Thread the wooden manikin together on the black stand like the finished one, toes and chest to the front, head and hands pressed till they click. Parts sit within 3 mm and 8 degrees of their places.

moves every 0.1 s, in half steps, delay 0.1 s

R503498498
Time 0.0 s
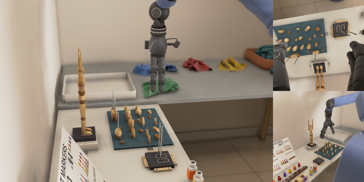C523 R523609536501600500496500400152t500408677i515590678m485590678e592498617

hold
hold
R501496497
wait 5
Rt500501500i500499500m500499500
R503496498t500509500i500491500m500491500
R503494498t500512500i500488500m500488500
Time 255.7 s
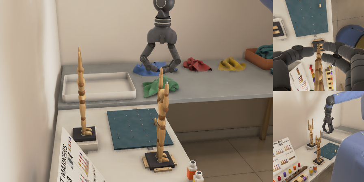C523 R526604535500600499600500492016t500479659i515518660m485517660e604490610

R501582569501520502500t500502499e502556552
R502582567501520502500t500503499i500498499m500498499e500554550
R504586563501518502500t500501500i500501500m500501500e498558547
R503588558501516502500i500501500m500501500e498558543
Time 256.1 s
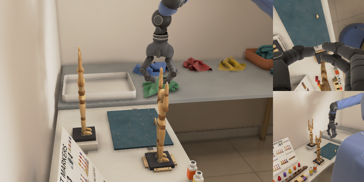C523 R526622551500600500597500477012t500481658i515516660m485516659e604501620

R501592555500514500500t500500501i500501501e495562539
R500594550500514500500e493562536
R500596543501514502500e488566532
R500596536501510502500e486562526
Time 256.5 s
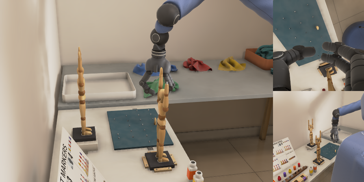C523 R526643563500600500594500467013t500482658i515517660m485517660e602514627

R501598526501508502500e479562519
R502592513
R503572505e484566518
R503550501e490566521
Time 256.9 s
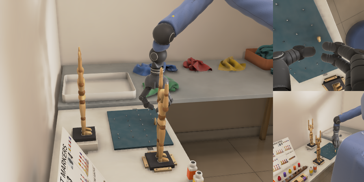C523 R526664568500600500593500463013t500482659i515517660m485517660e598527631

R502522499e497544517
hold
hold
hold
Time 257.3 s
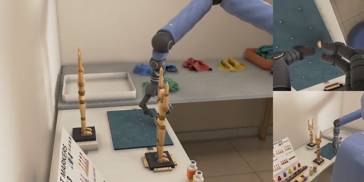C523 R527669568500600500593500462013t500482659i515517660m485517660e598532633

R501498497
hold
R501504497
R499516496500502500500
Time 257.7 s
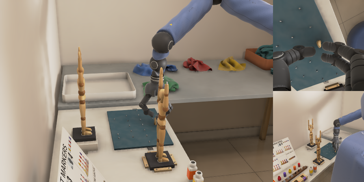C523 R526669568499600500593501463013t500482659i515517660m485517660e597532633

R499526496e491532504
R501530497e493550512
R502526499e497550514
R503520498e496536508
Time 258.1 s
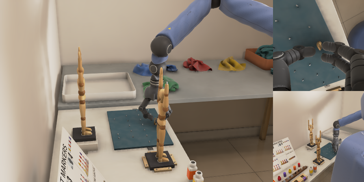C523 R526675568500600500592500462013t500482659i515517660m485517660e596540634

R502510499500500500500
hold
hold
Rt500504500i500495500m500496501
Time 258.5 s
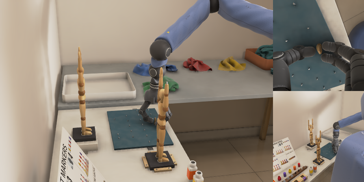C523 R526677568500600500592500462013t500482659i515517660m485517660e596542635

Rt500505500
Rt500505500i500495500m500495500
Rt500504500i500494500m500494500
Rt500499500i500499500m500495500
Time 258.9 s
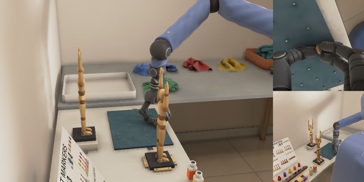C523 R526677568500600500592500462004t500486659i515513661m485512660e596541635

Ri500499499m500495500
Rt500501499i500497498m500500499
R501498497t500503498i500496498m500500498
Rt500505497i500494497m500499498
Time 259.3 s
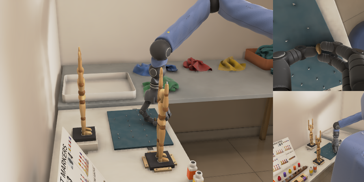C523 R526677568500600500592500462003t500486659i515513661m485509659e596542635

hold
hold
R501488497
R501478497
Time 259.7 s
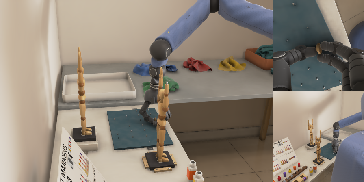C523 R526677568500600500592500462002t500486658i515513661m485508658e596541635

R502462499
R501448497
R503428493e515462497
R502408489e517450493
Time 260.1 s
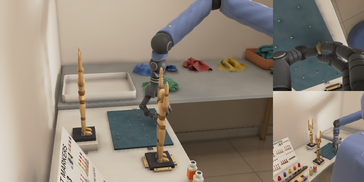C523 R526666567500600500592500462002t500486658i515513661m485508658e599535635

R502396482e515448490
R502396474e510450486
R502398467e508448483
R501400463e504448478
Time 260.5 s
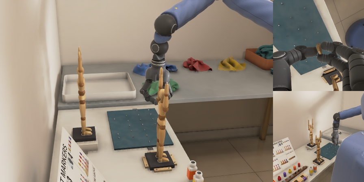C523 R527644563499600500592501462002t500486658i515513661m485508658e602523632

R501398456e501450473
R502402450e499450470
R502404443e497444463
R503410440e501422448
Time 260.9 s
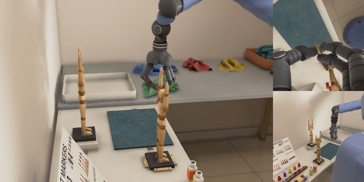C523 R526623553499600500592501462002t500486658i515513661m485508658e603510626

R502412436e501422444
R503414433e504424442
R503418430e505424436
R503420426e502436438
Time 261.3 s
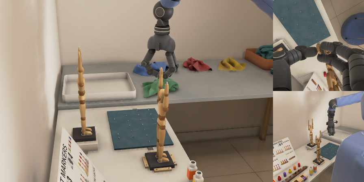C523 R527605538500600500592501462002t500486658i515513661m485508658e604492612

R502424421e495454446
R503428418
R503432416500498500500
R503438411e494452431
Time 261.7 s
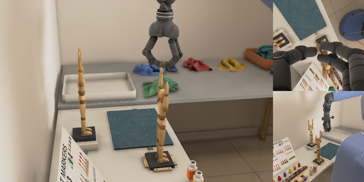C523 R527589521499600500593501462002t500486658i515513661m485508658e602482599

R503444408e501442420
R504450403e493456425
R505468400e478480435
R504488406e468496442
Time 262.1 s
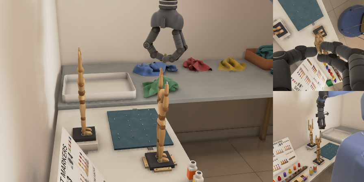C523 R527580501499600501593501462002t500486658i515513661m485508658e601472582

R500514422e464508457
R501534441
R504544466
R503538486
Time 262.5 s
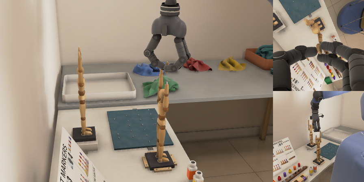C523 R527586488500600501593501462002t500486658i515513661m485508658e593474574

R502522496t500504499i500493496m500499500
R502506496
R502498496
hold
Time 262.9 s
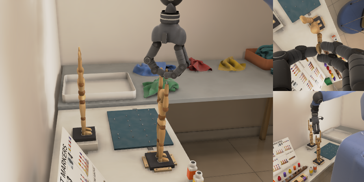C523 R527589488500600500593500462002t500486659i515513661m485507658e592476575

R502500499
R503506498
R507514496
R505514494
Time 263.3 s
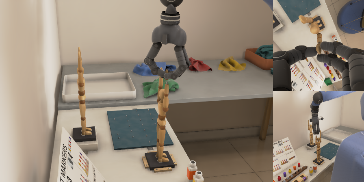C523 R528591488499600500593501462001t500486659i515513661m485507658e591477575

R502512496
R502510496t500505497i500492496
R503510498
hold
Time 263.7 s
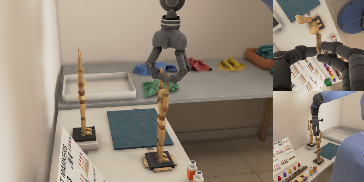C523 R528593487500600500593501462001t500486659i515513661m485507658e589478576

Rt500504498i500494497
R501502497t500501500i500498499
Rt500499500i500501500m500501500
Rt500497500i500502500m500503500
Rt500496500i500504500m500504500
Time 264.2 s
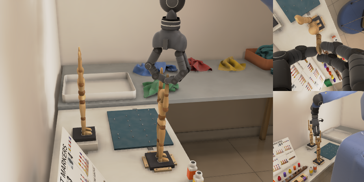C523 R528594487500600500593500462002t500486659i515513661m485507658e589479576

Rt500496500i500504500m500508501
Rm500507501
Ri500501499m500506501
Rm500503501
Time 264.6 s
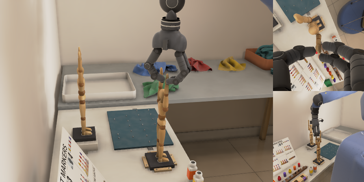C523 R528594487500600500593501462012t500482659i515517661m485514659e589479576

hold
hold
Rm500501500
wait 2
Rt500492500i500508500m500508500
R501502497t500485501i500514500m500515500
R502504499500496500500
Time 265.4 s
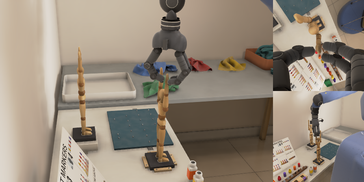C523 R528594487500600500593501462026t500475659i515523660m485523660e589479576

R502504499500492500500
R502504499500488500500t500497500e502498499
R503506498500484500500t500500499
R503506498500482500500i500501500
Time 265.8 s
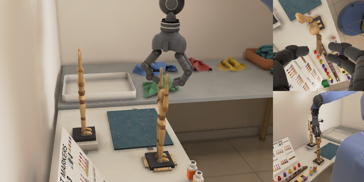C523 R528596488500600500596500470042t500467659i515531660m485532660e589478575

R503508501500480500500
R503508501500480500500
R504508499500480500500
R504508499500480500500
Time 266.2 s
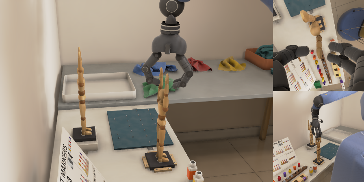C523 R528598488500600500599500485042t500467659i515532660m485532660e589479576

R503508501500480500500
R503508501500480500500
R502508499500480500500
R502506499502480499500
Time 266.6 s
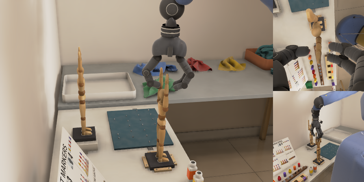C523 R529600489500600500600500501042t500467659i515532660m485532660e589479576

R502506499502480499500e501496494
R502508499500480500500
R504510499500482500500
R503522501501488502500
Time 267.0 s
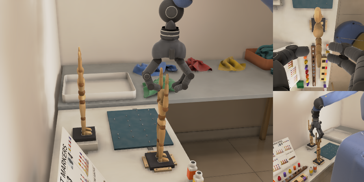C523 R529602489501600500599499515042t500467659i515532660m485532660e589478575

R502534499501492502500
R501546497
R502548496
R503538498e481520503
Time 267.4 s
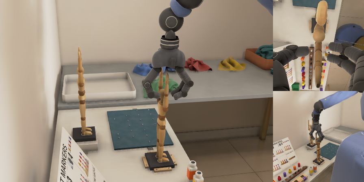C523 R529612489500600500598500519042t500467659i515532660m485532660e585483575

R503524498e489512502
R502514496e492510503
R502516499e491514504
R500522500e487516506
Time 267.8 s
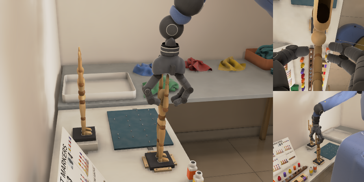C523 R529615489500600500598500519042t500467659i515532660m485532660e583484575

R500526500e486518505
R501532502499500498500e485520506
R501536502
R502538503
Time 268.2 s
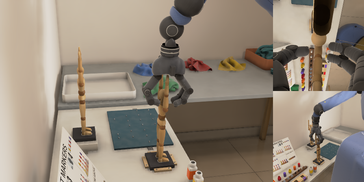C523 R529615489499600500598501519042t500467659i515532660m485532660e583484575

hold
hold
R502524503
R502512503t500496500i500504501m500504501
R501500502t500493507i500512514m500512514
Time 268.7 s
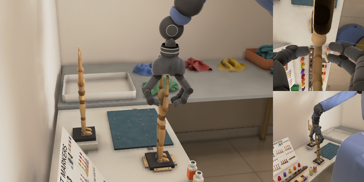C523 R529615489500600500598500519043t500467659i515532660m485532660e583484575

R504484499t500487515i500513516m500513516
R506462498t500490515m500509513
R505438497i500503505m500503505
R503418498e537462497
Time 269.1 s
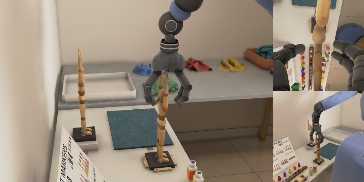C523 R529608490500600500598500519069t500454675i515545676m485546676e587481576

R502408496e540456492
R502404496e542456491
R501408497t500499499
R500412500t500499500
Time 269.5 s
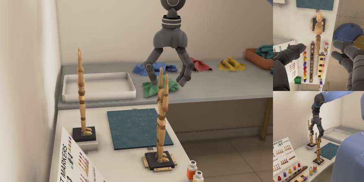C523 R529588489500600499598500519069t500454675i515545677m485546676e596471574

R502416499
R502434499
R498452504
R495458521e524482496
